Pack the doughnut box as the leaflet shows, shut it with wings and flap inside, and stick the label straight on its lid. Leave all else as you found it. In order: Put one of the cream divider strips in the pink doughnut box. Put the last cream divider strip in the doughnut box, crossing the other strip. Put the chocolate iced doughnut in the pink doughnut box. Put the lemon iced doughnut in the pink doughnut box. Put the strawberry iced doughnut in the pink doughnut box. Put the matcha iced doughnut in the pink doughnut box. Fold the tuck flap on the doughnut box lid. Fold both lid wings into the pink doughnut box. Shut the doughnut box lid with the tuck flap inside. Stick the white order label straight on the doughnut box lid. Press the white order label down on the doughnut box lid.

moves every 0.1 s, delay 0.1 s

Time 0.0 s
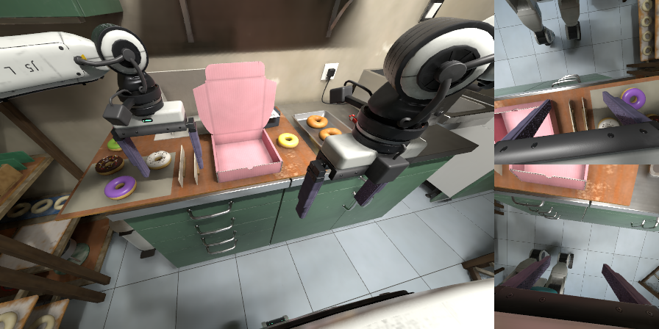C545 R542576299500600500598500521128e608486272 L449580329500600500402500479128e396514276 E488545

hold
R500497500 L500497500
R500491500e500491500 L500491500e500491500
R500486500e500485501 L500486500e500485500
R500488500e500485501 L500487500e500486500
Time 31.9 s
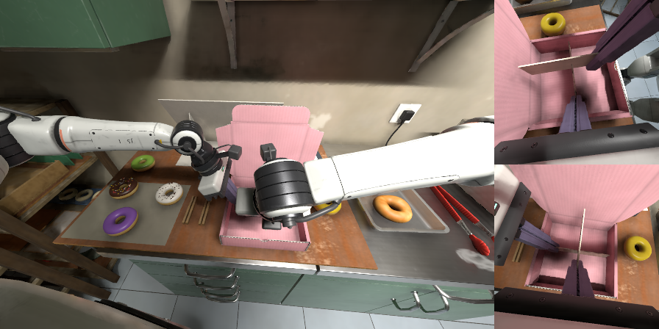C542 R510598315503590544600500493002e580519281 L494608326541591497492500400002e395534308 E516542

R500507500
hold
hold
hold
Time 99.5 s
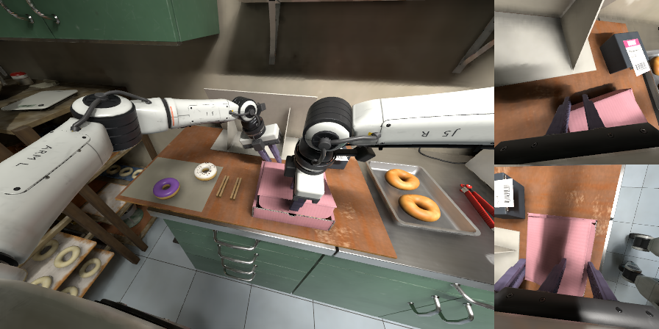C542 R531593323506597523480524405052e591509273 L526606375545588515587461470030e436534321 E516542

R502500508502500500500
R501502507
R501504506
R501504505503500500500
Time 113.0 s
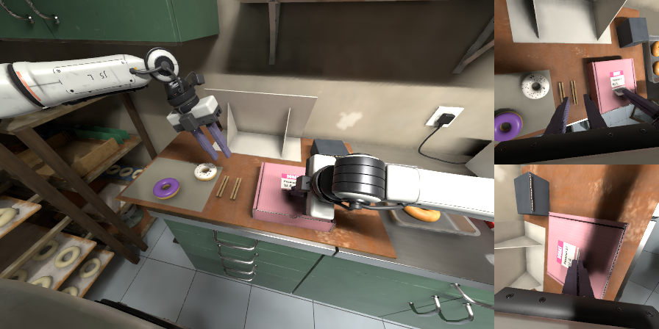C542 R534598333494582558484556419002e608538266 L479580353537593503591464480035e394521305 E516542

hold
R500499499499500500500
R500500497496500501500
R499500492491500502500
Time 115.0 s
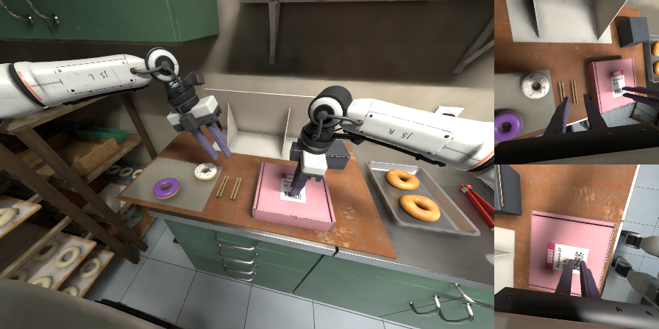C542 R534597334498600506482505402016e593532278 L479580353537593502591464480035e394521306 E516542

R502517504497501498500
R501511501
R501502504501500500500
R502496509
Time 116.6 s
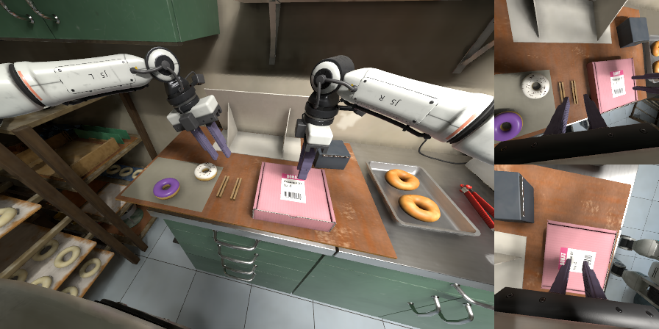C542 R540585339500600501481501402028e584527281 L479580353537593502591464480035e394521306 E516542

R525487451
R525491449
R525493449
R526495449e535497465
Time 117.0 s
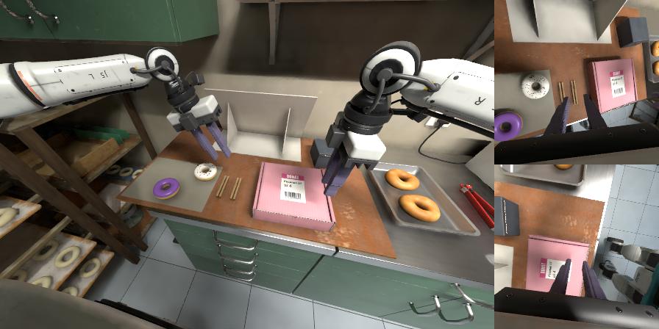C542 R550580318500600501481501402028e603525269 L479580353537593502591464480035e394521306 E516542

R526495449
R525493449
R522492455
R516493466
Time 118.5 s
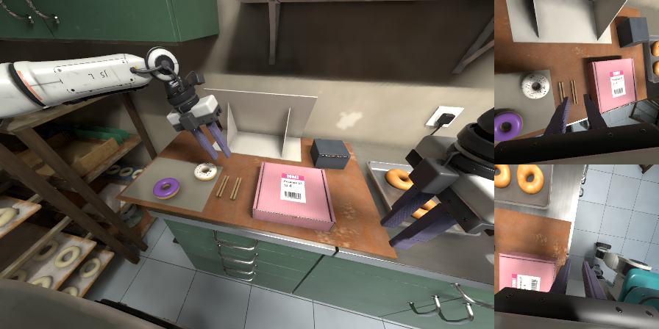C542 R565574288500600500481500402028e623524243 L479580353537593502591464480035e394521306 E516542

done
